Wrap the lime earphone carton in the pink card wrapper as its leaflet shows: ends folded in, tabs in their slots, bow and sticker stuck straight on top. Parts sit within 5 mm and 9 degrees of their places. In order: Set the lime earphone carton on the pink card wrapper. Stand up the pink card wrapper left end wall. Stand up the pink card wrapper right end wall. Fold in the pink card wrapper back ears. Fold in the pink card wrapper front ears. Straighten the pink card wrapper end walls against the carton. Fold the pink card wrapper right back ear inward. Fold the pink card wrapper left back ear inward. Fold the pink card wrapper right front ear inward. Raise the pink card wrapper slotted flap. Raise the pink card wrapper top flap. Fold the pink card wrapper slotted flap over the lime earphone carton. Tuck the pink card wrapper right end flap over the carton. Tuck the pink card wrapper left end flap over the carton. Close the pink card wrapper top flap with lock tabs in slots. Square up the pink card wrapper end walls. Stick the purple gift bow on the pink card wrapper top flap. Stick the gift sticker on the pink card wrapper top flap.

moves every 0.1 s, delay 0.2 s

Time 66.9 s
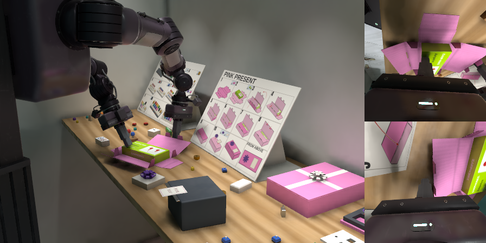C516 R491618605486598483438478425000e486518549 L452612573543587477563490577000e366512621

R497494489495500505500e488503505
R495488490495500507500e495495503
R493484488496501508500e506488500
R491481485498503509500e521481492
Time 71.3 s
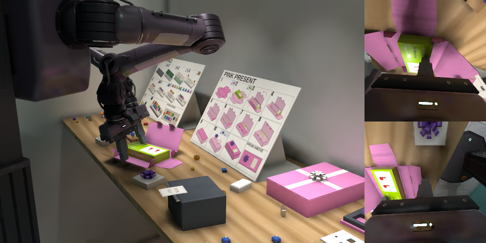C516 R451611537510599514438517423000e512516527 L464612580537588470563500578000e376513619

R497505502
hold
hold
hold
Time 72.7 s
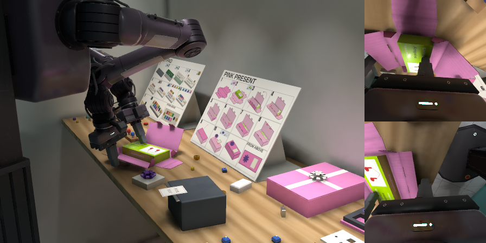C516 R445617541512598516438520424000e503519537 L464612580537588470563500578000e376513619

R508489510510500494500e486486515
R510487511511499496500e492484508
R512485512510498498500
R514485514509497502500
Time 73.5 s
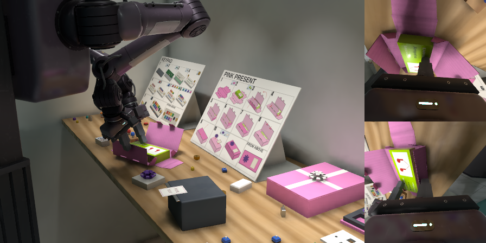C516 R455607554514590541442541430000e505504536 L464612580537588470563500578000e376513619

R518504522490500511500
R515508519488500511500
R511509514488500511500
R509506511489500511500
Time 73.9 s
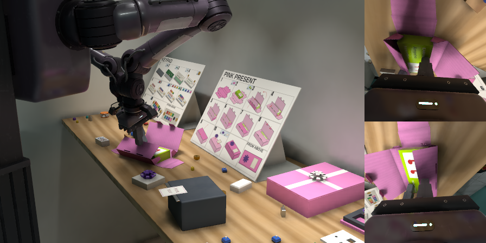C516 R463607564502596529438523425000e518500519 L464612580537588470563500578000e376513619

R508500509490500510500
R500487499493500506500
R492475489e501485494
R493470485e502481489
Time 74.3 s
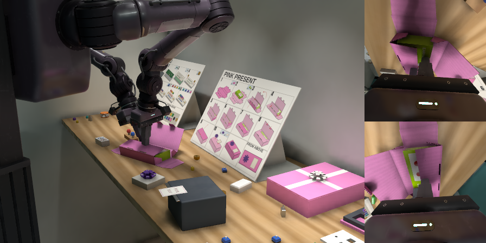C516 R466608569487598512436501423000e520500516 L464612580537588470563500578000e376513619

R501471486500500500500
R513482490499500502500
R523494494497500504500
R528499495496500505500
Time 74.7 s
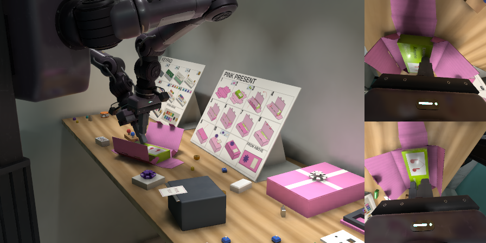C516 R466596563486598511436500423000e521493510 L464612580537588470563500578000e376513619

R528499496496500505500
R528502496496500505500 L498503499
R529505497495500505500 L498501499
R529506497495500506500 L498498498500501501500
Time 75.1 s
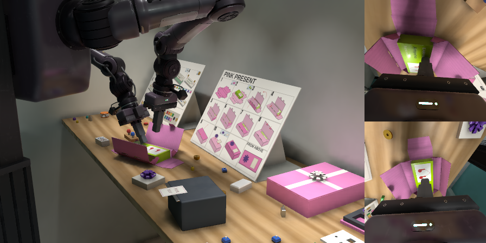C516 R478595561479598505436491423000e525493501 L464612580537588470563500578000e376513619

R527507498495500506500 L496496497500501500500
R523510500494500504500 L487496492502501498500
R520513504493500502500 L478497488505500496500
R518515507493499501500e495512527 L473499487505500495500e481498504
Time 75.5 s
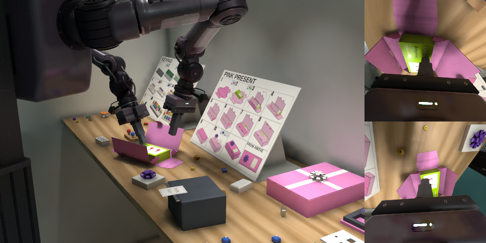C516 R491599561471596497438479425000e526495498 L463611579537588470564500577000e376512619

R517517508492499502500e494517530 L474500487504500496500
R515525512490499503500 L484501491503500497500
R511533517488498503500 L493503496
R501530519489498503500 L498506498
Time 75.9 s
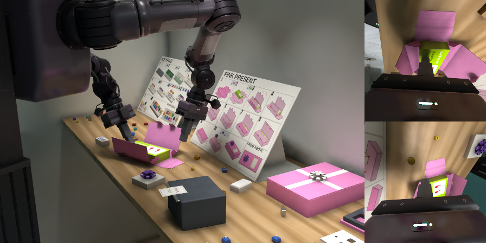C516 R499606565467593485439468427000e523500508 L453610573541588477563491577000e368511621

R491521519492499504500 L499507499
R480510520497501506500 L498506499
R473503521502504508500
R481500515504504506500
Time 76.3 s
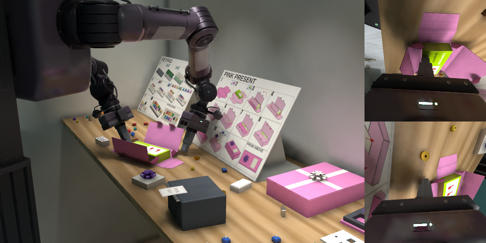C516 R498618573462588471444453432000e510511531 L452612572543587477563489577000e367512621

R492500506
hold
hold
hold
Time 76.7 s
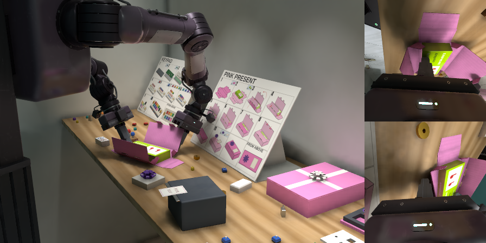C516 R491618578455586475444451433000e507515534 L452612572543587477563489577000e366513621

R493499502500500501500
R487499505500500502500
R487499501
R488498494
R487498490502500499500
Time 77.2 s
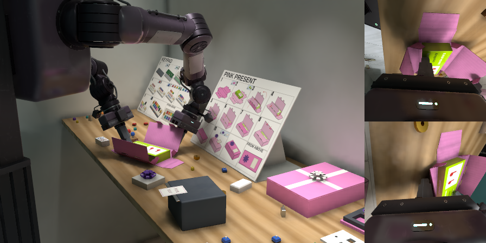C516 R488618580454585475445450433000e506515534 L452612572543587477563489577000e366513621

R486497489504500497500 L499506499
R487496490507500495500
R487497490508499495500 L502506501
R488498490507499495500
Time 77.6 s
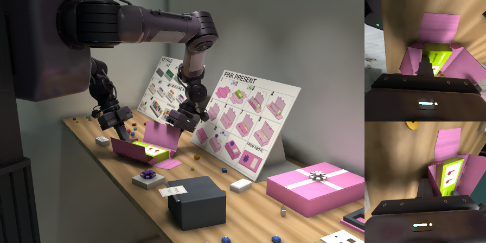C516 R486616578457587478443455431000e512513529 L451612572542588476564490576000e366512621

R491500492506500496500
R501503497502500500500
R513505500497500504500
R525505497495499503500
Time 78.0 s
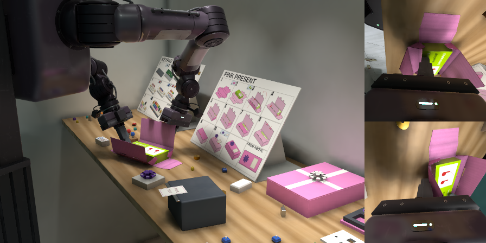C516 R483613575465593489440468427000e518510519 L451612572542588476564490576000e366512621

R532501493497499499500
R534496484501499494500e507488489
R531492476505498491530e515483472
R519490474506499491500
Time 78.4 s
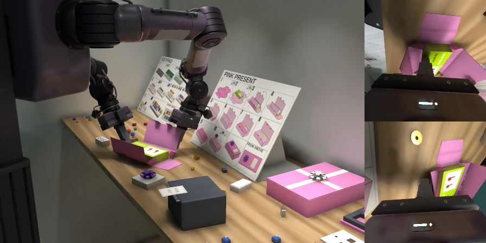C516 R493615575464592483441464428000e517510522 L452612572542587476564490576000e366513621

R507490474505500492500
R502490475505499493500
R500491474504499492540
R492494467504499489540
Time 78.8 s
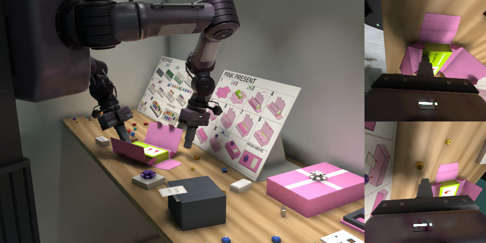C516 R502611564476597491438477425000e524504507 L452612572542588476564490576000e366513621

R483497460504499487540
R479502461503500489540
R479507467501500492540e502514482
R483513477498500495540e501517496
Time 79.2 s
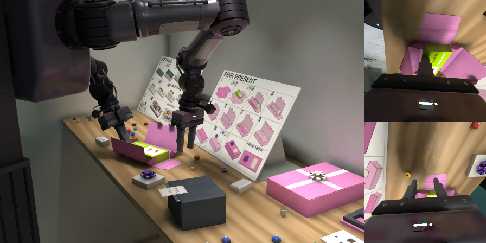C516 R499609549492600498437493422051e527501492 L452612572542588476564490576000e366513621

R489518486497500497530e501512508
R494521493497499497500
R498520498
R499515500
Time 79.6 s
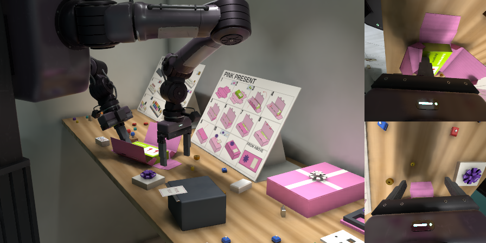C516 R492614538501600497437499423108e528507488 L452612572542588476564490576000e366513621

R500509500
R500504500
hold
R500502500499500500500
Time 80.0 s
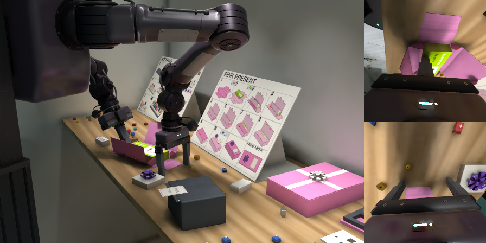C516 R492620538503600496437499422109e527510492 L452612572542588476564490576000e366513621

hold
hold
R500488501498503506500 L501506501
R502475505495506512493 L500506500
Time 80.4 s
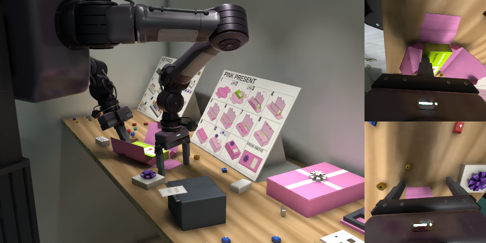C516 R492620538504600496437500422109e527510492 L452612572542588476564490576000e366513621

R506473517492504514500
R508479529489501515486
R506488534488501515500e492496547
R502495532487501515500
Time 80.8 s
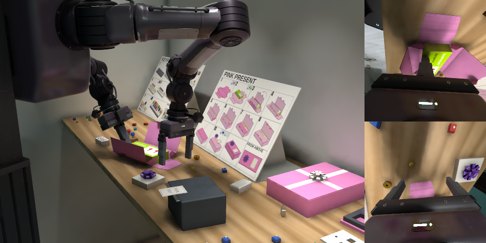C516 R493613542490599489434485426109e527507492 L452612572542588477564490576000e366513621

R497499526487500514500
R493501521487500513500e476504557
R490501518487500513500e468503558
R486499520488500512500e461508558
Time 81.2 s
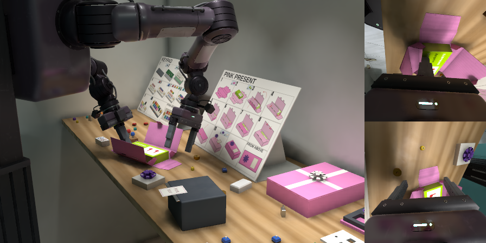C516 R494609555469590470440457433095e521508513 L452612572542588476564490576000e366513621

R479497523490501509500e457507553
R474497524493501506500e458504542
R475497515497500503500e476501522
R479498503e496500504
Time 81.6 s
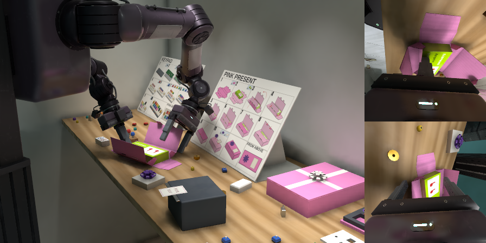C516 R487609565454576454449435443095e505509537 L452612572542587476564490576000e366513621

R485499494502501499500e512497489
R490497492505501498500e521497479
R492496492509501495500e528494471
R491498492511502493500e529495467
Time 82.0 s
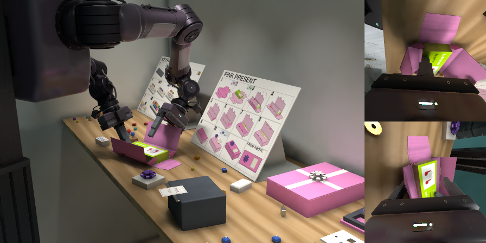C516 R477609568453574453450433445096e502509540 L452612572543587476564490576000e366513621

R492500492511502492500e523498469
R493501492511501492500e519501473
R493502492510501493500
R495502494508501495500
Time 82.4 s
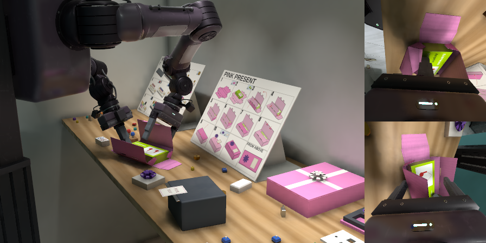C516 R474608564460585466443448437096e514507526 L452612572542587476564490576000e366513621

R505499501500500501500
R517496506493499505500
R529497500
R536500489499499499504
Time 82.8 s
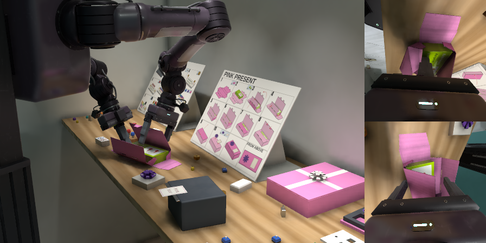C516 R473608563465590475440458432096e518507520 L452612572542588477564490576000e366513621

R534502474505499493500
R527502464509499487510e519488455
R517504457511499485500e517487448
R507508455510499485500e513495449
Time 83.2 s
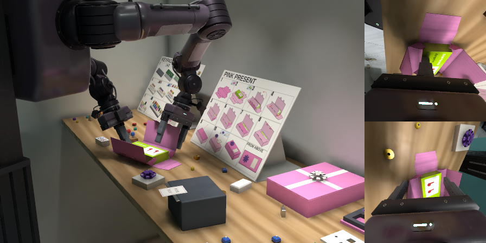C516 R487608559467590473440458432095e520505515 L452612572542587476564490576000e366513621

R498514461510499485500e508510456
R493518471509499485500e505519468
R493519482506500487500e502522485
R496518492503500490500
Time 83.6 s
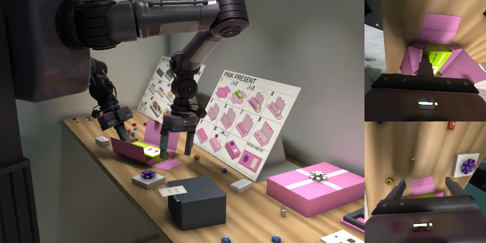C516 R492612541488599489434484426105e527503493 L452612572542588477564490576000e366513621

R498514498
R499508500
R499504500
R499502500
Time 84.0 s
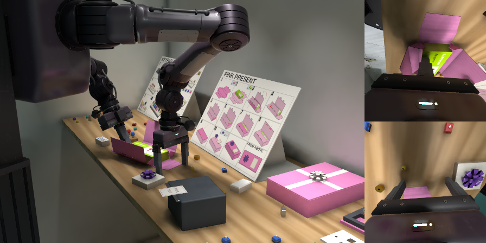C516 R490620536503600495433498426105e528510491 L452612572542588476564490576000e366513621

hold
hold
R496501501
R494501503
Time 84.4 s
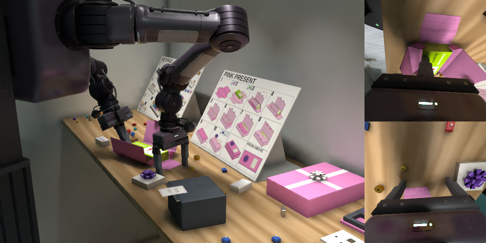C516 R490620536503600496433499426105e527511491 L452612572542588477564490576000e366513621

R493500504500500501500
R494500504
R496498502
R497496502
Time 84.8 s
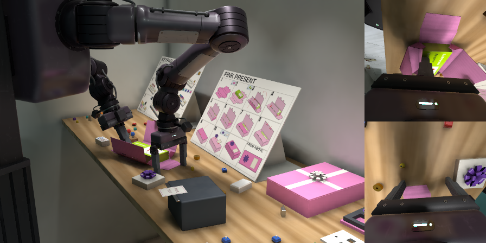C516 R489620537504600496432500427106e527511493 L452612572542588477564490576000e366513621

R497494502501499503500
R496493503503499504500
R495493503505498505500
R495492504506498507500
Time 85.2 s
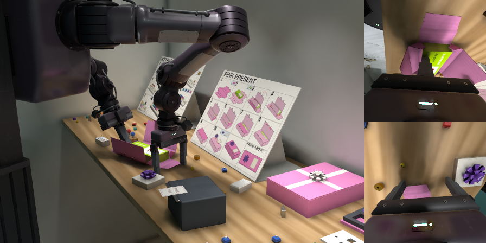C516 R489619537502600496432499427106e527511492 L452612572542588477564490576000e366513621

R494493505506499507500
R495494503505499505500
R501497498
R507500493500499500500
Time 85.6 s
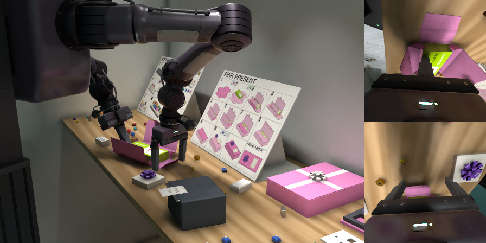C516 R487616538493600505432499426106e528510482 L452612572542588477564490576000e366513621

R508508493498500499500
R504513495498500498500
R498510501
R494503505501500501500
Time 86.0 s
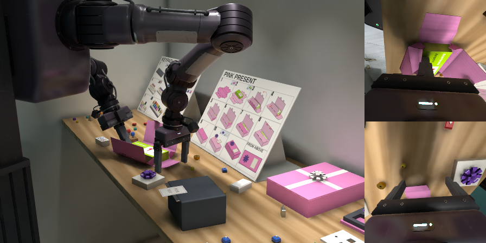C516 R490618536493600504433498426105e528510480 L452612572542588477564490576000e366513621

R493497505503500504500
R495494503505500505500
R494493504507500506500
R493492506506500507504e499496485
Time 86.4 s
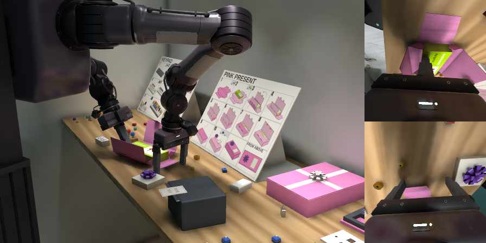C516 R488619538491599506432498426106e528511480 L452612572542588476564490576000e366513621

R491489507504499505500e500494495
R488486509502499502500
R487486510500500500500
R487487511498500498500
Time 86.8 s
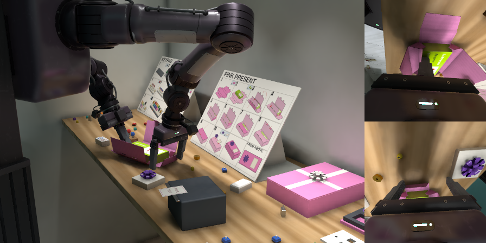C516 R485615540483598513433498426110e528510474 L452612572542588477564490576000e366513621

R487491513496500495500
R486495514494500494500
R487499514494500494500
R489502511494500493495
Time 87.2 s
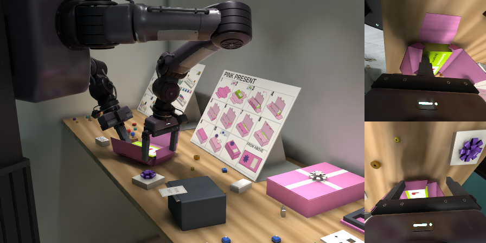C516 R479610545488599510433499426110e528508484 L452612572542588477564490576000e366513621

R492503507494499494500
R495503504495499495488
R498502504
R499503504499499500489
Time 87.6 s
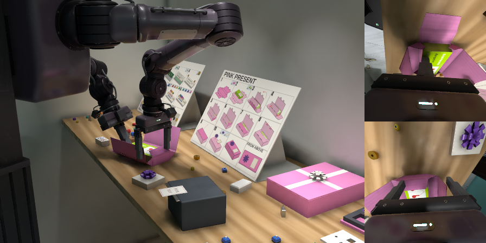C516 R475611549498600501433499426110e525508503 L452612572542587476564490576000e366513621

R499504503
R499505502
R499507502
R499509502 L500505501501500502500
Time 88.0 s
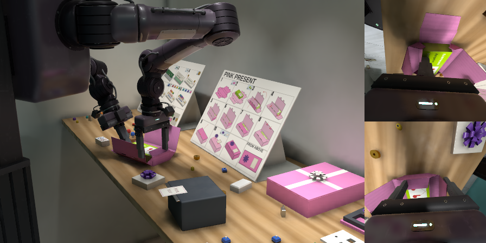C516 R475611551500600500432500426094e524509508 L452612572542588477564490576000e366513621

L499499508503502508500
R499507502 L497492516505503513500
L495490521505502512500
L491493523504501510500
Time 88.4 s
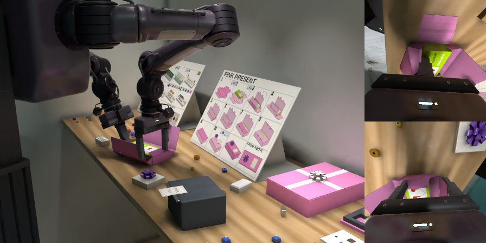C516 R475612551501600501432501426094e524509508 L451611574535591478566493575000e369511621

L489496523504500509500e508485498
L489498526505499509500
L486503533508500511500
R499505499498500502500 L483509538510500513500
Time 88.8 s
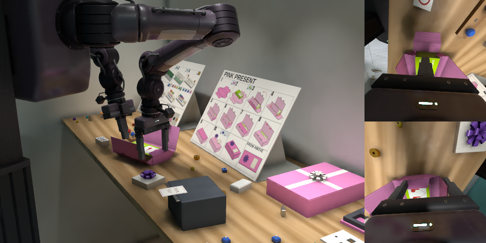C516 R475612551501600501433501426094e524509508 L447608584520597484567499574000e374504620

L486514531511500512500
L491519518510500510500
L495521507507500507500
L499519501505500504500
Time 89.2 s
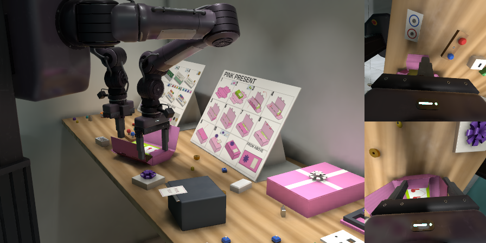C516 R475612552501600501432501426094e523509508 L440613598502600498567501574000e380501619

L499514499
L500508499
L500504500e504499499
Le504499499
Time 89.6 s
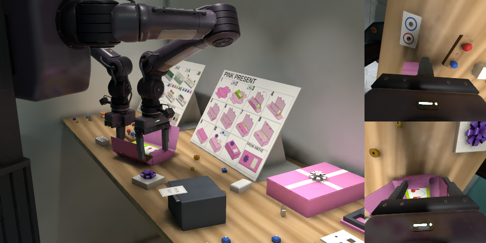C516 R475612552500600501432501426095e523509508 L440620599496600503567500574000e387506616

hold
hold
hold
L499498499500499500500
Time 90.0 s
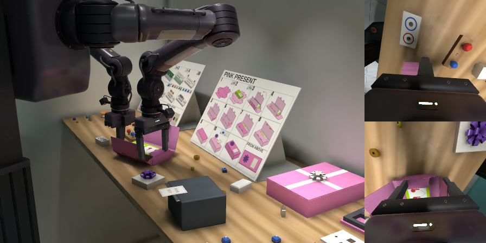C516 R475612552500600501432501426095e523509508 L440620599496600503567500574000e388505616

L499494499500498500500
L498495501
L495500503
L496505503
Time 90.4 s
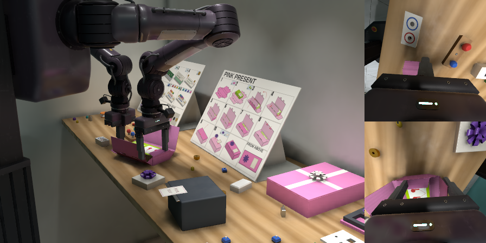C516 R475612552500600501432501426094e524509508 L440619599496600503566500575000e388504616

L499508501
L502505497
L504502495
L506502493
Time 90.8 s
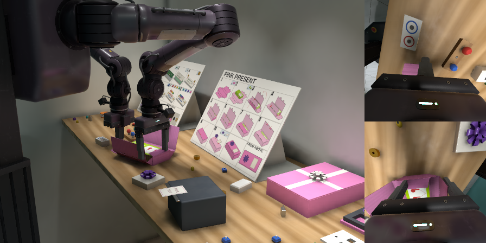C516 R475612552500600501432501426095e524509508 L439620600496600503566500575000e387505616

L505502494
R499505498 L504500495
L504499495
L504496495498500497500
